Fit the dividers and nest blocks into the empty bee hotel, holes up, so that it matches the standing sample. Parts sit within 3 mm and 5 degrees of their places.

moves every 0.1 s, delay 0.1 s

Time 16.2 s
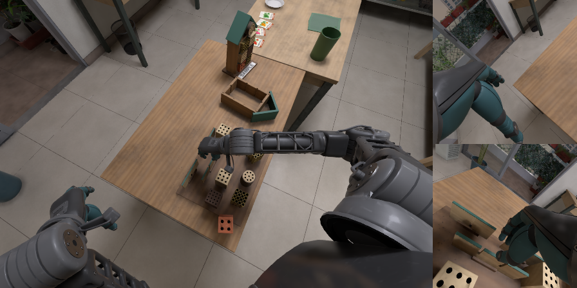C565 R490674318500600500411500545020t515529624i524564625m506564626r490540566e603622304 L423620263499600500570501429096t515512623i521394624m504394625r487393622e458645197

R506518499500501500500
R503521499
R500520500
R499518500
R500512500
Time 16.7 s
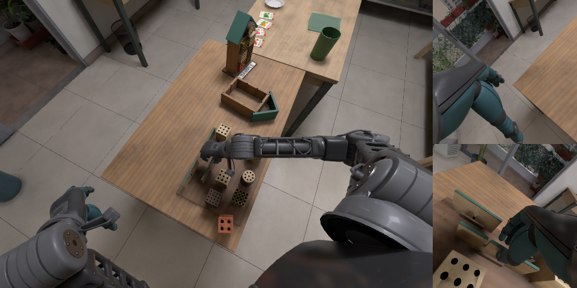C565 R491683318500600500411500546020t515529624i524564625m506564626r490540566e603623302 L423620263499600500570501429096t515512623i521394624m504394625r487393622e458645197

hold
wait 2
R500500500
Rt500503500i500499500m500497500
Rt500505500i500496500m500495500
Rt500505500m500494500
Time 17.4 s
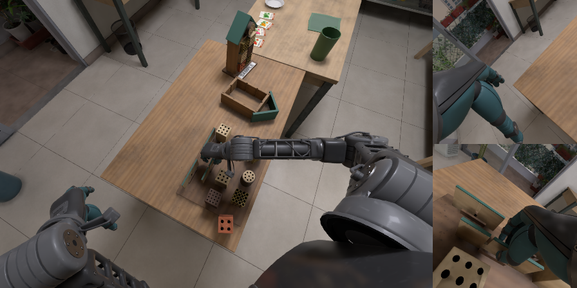C565 R491686318500600500411500546019t515530624i524564625m506564626r490540566e603624301 L423620263499600500570501429096t515512623i521394624m504394625r487393622e458645197

Rt500505500i500496500m500494500
Rt500504500i500496500m500494500
Rt500504500i500496500m500494500
Rt500505500i500496500m500494499
Rt500500499i500495500m500499499
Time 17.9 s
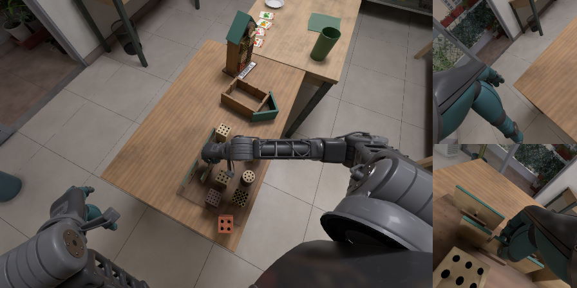C565 R491686318500600500411500546006t515536625i524558625m506555626r490540566e603624301 L423620263499600500570501429096t515512623i521394624m504394625r487393622e458645197

Rt500500499i500495500
Ri500495500
Rt500506499i499500499m500497499
Rt501512497i499499498m500495498r500500498
Rt501516496i499497498m500494498r500500497
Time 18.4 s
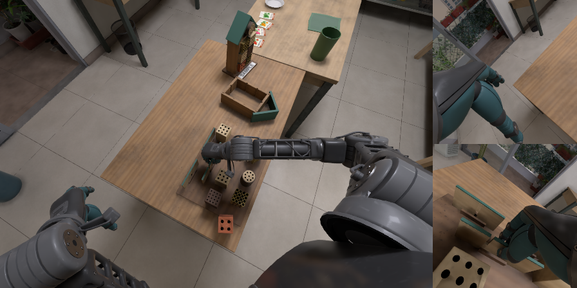C565 R491686318500600500411500546004t515535624i524553626m506554625r490540566e603624301 L423620263499600500570501429096t515512623i521394624m504394625r487393622e458645197

R500491500t501513496i499495498
R500479500m499493497r500500497
R500464501t501511496m499492496r500500497
R501453501
R503449506500502500500r500500497
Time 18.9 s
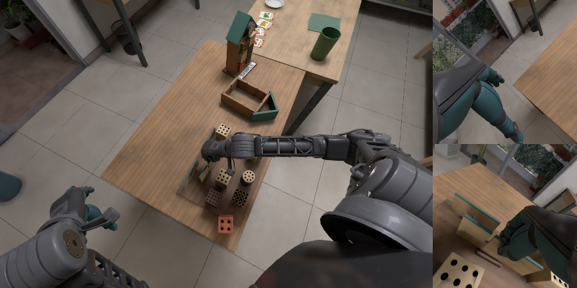C565 R491678318500600500411500546002t515538624i524555625m506554626r490540562e604622303 L423620263499600500570501429096t515512623i521394624m504394625r487393622e458645197

R507453515500505499500
R511467524500510499500
R514482532500515500500r500501497
R515494534500518500500
R515499534500520500500
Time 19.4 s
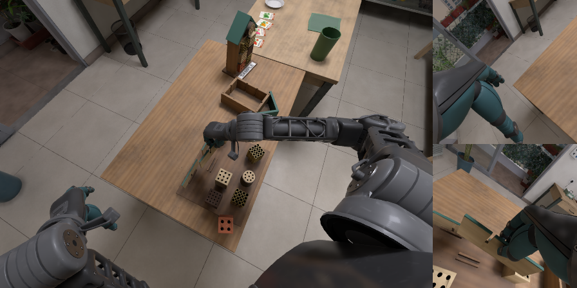C565 R496658327500600500418500557002t515538624i524555625m506554625r490541558e607614309 L423620263499600501570501429096t515512623i521394624m504394625r487393622e458645197

R515500534500520500500r500501499
R514500533500520500500
R514500534500519499500
R514500533500519499500
R514500534501520500500e496503500
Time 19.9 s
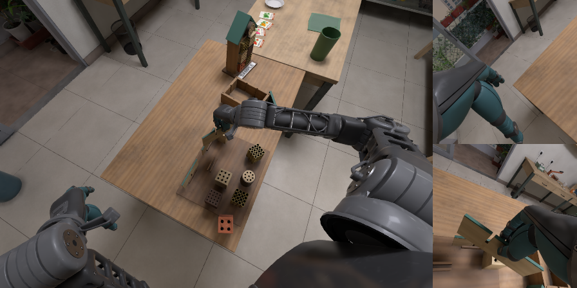C565 R504658344500600500443500582002t515538624i524555625m506554625r490542556e608614307 L423620263499600500570501429096t515512623i521394624m504394625r487393622e457645197

R515500533501520500500
R515500534500519500500
R514500534500519500500
R514500534500520500500
R514500533500520499500
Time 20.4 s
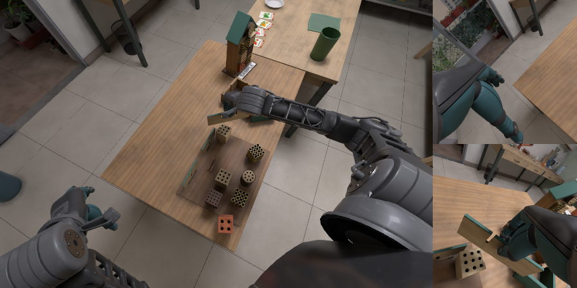C565 R516655360500600500472500596002t515538624i524555625m506554625r490542556e610615308 L429618260499600500571501430096t515512623i521394624m504394625r487393622e465643194

R514499533500519499500
R514499534501519500500
R515500534501520500500
R515500534501520500500
R514499533500519500500e483502510
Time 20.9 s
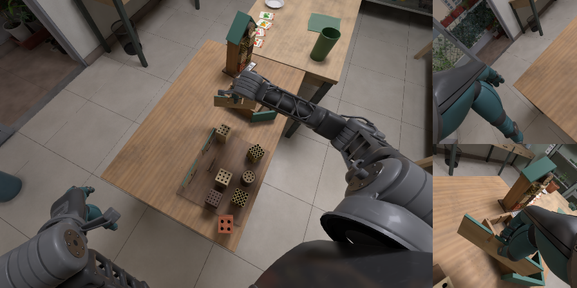C565 R523655377500600500508500600002t515538624i524555625m506554625r490542556e602618310 L429618260499600500571501430096t515512623i521394624m504394625r487393622e465643194

R515499534500519500500e482500511
R515500534500520499500e480501511
R514501534501520499500
R515506534501518500500
R516511536500517500500
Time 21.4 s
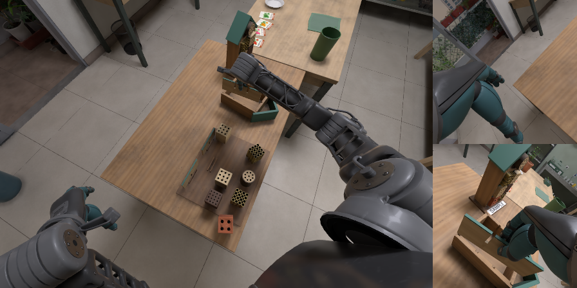C565 R527658395500600500544500590002t516538624i524555625m506553625r490542556e587622315 L423620263499600500570501429096t515512623i521394624m504394625r487393622e457645197

R513518528500512500500
R506521517501507500500
R503517506t500511496r500501500
R501508501
hold
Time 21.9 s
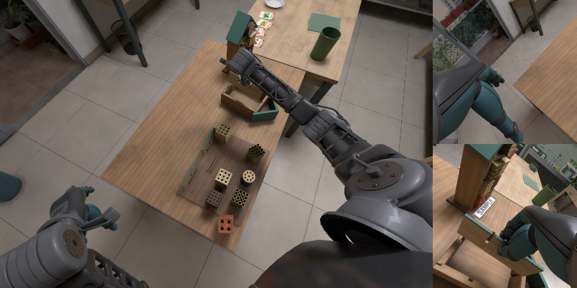C565 R533666407500600500559500580002t515538624i524555625m506553625r490542556e578622318 L423620263499600500570501429096t515512623i521394624m504394625r487393622e458645197

hold
R506502496502497498500
R511503492505494496500
R510503493504495496500
hold
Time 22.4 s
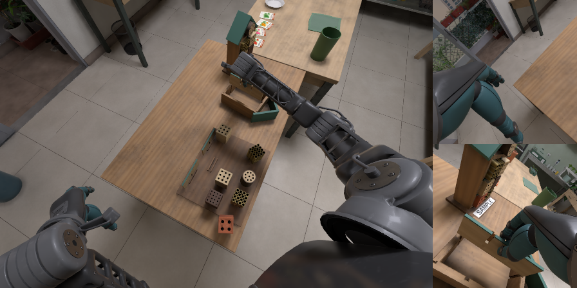C565 R535667406503600504556495583002t515537624i524555625m506553625r490543556e583623316 L423620263499600500570501429096t515512623i521394624m504394625r487393622e458645197

hold
hold
R500501500
R499503501500501500500
R499504501
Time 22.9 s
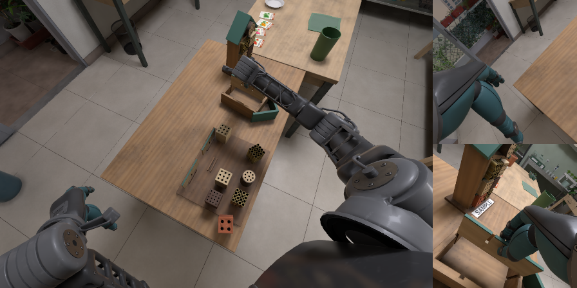C565 R536667405504600505554493584002t515537624i524555625m506553625r490543556e584623315 L423620263499600500570501429096t515512623i521394624m504394625r487393622e458645197

R499504501
R501504500
R500504500t500511497m499492496
R500505500
R500505500
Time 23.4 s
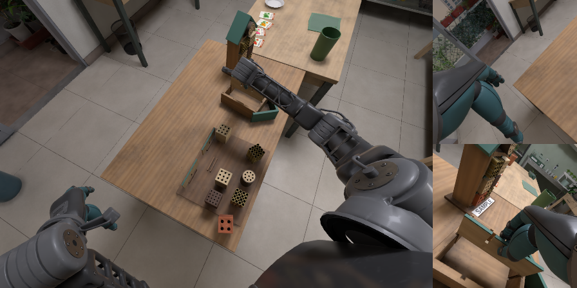C565 R536669405504600505555493583002t515537624i524555625m506553625r490543556e583623315 L423620263499600500570501429096t515512623i521394624m504394625r487393622e457645197

R500505500
R500505500
hold
hold
hold
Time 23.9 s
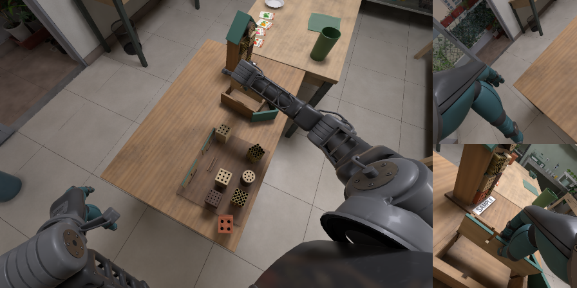C565 R536672405504600505555493583002t515537625i524554625m505553625r490543556e583624315 L423620263499600500570501429096t515512623i521394624m504394625r487393622e457645197

R500495500
R500490500
R500487500
R500488500e504494503
R501492500
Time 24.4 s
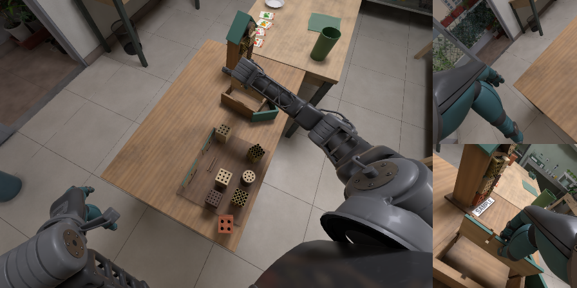C565 R536669405504600505555493583002t515537625i524554625m505553625r490543556e583623315 L423620263499600500570501429096t515512623i521394624m504394625r487393622e458645197

hold
R500500500
hold
hold
R500502501498499501500
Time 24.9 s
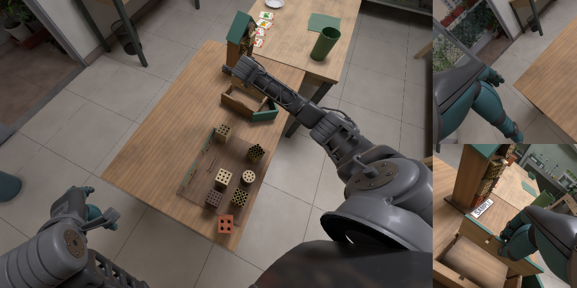C565 R536667405504600505555493583002t515537625i524554625m505553625r490543556e584622316 L423621263499600500570501429096t515512623i521394624m504394625r487393622e458645197

R500505501496498503500
hold
hold
R500502500
R500503500
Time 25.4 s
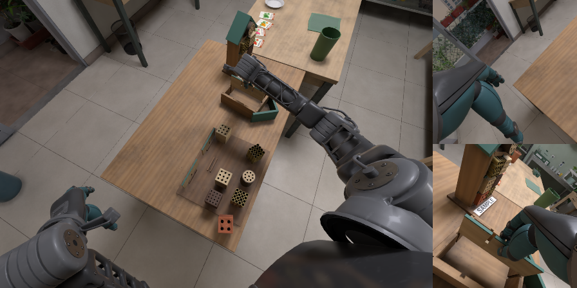C565 R536668405502600502554498584002t515537625i524554625m505553625r490543556e584622316 L423621263499600500570501429096t515512623i521394624m504394625r487393622e458645197

R500504500t500512496i499496499
R500504500
R500505500
R500505500
R500505500
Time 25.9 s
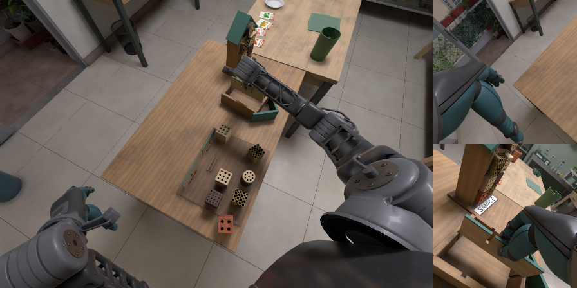C565 R536671405502600502554498584002t515537625i523555625m505553625r490543556e584623316 L423621263499600500570501429096t515512623i521394624m504394625r487393622e458645197

R500505500
hold
hold
hold
R501506500501500502500
R501511499502500504500
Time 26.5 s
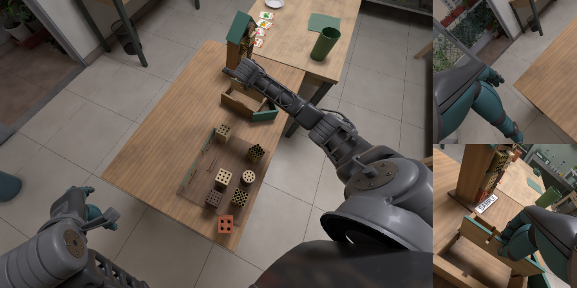C565 R536672405502600502554498584002t515537625i523555625m505553625r490543556e583623315 L423621263499600500570501429096t515512623i521394624m504394625r487393622e458645197

R501517499502500503500
R500518500
R500520501
R500518500
R500514500
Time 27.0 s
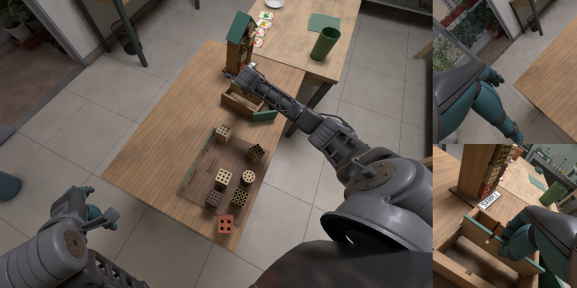C565 R536680405498600504554498584002t515537625i523554625m505553625r490543556e583625313 L423620263499600500570501429096t515512623i521394624m504394625r487393622e458645197

R500511500
R500507501
R500505500
hold
hold
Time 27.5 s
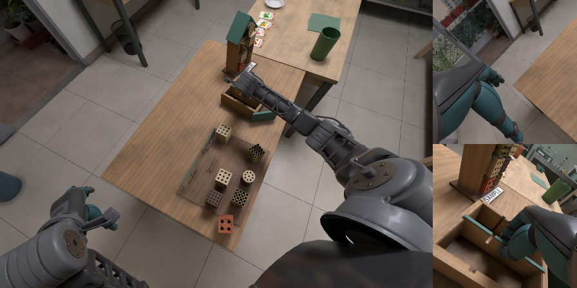C565 R536686405498600504554498584002t515537625i523554625m505553625r490543556e582627312 L423621263499600500570501429096t515512623i521394624m504394625r487393622e458645197

hold
Rt500506498i500498499m500496498
R500499500t499500500i500499500m500499500
R500498500t500498500i500502500m500502500
R500496500t500496500i500504500m500504500
R500487500t500492500i500510500m500511500r500499502
R499476498500499500500t500493499r500498506
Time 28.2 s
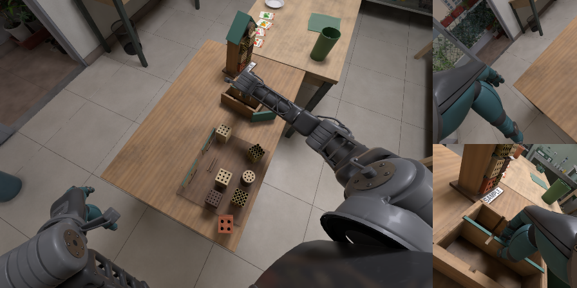C565 R536685405498600504554498584008t515534625i524557625m505556625r490543556e582627312 L423621263499600500570501429096t515512623i521394624m504394625r487393622e458645197

R494466490500497500500t500496500i500506500r500497507
R488463480500493500500t501500500m501502500r500498506e517492501
R480471468499488500500r500499504e520493497
R477482462499484499500t500501500r500500503
R475492458499481499500
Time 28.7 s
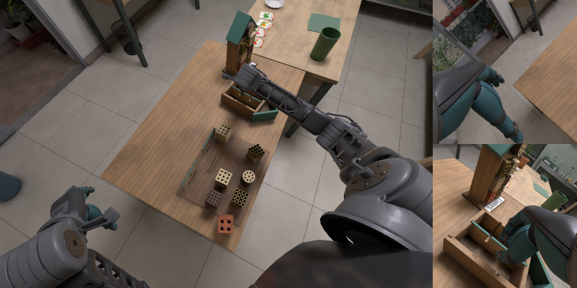C565 R530669396498600504543498590021t515529625i524565625m506564625r490540564e589624312 L423620263499600501570501429096t515512623i521394624m504394625r487393622e458645197

R474497458499480500500
R474500459499480500500
R474500460499481500500
R474500460500481500500e509498497
R474500460500481500500e508497498
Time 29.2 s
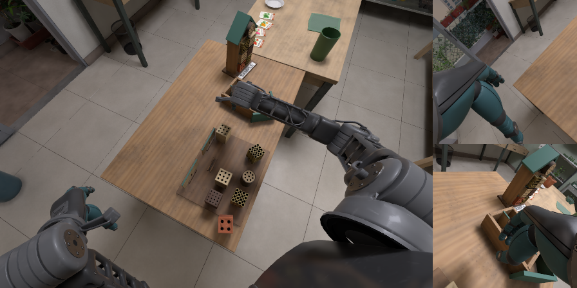C565 R516668375498600502510498600021t515529625i524565625m506564625r490540566e596624307 L423621263499600500570501429096t515512623i521394624m504394625r487393622e458645197

R475500460499481499500
R474500460499481500500
R474501460499481500500
R475500460500480500500
R475500460500480500500
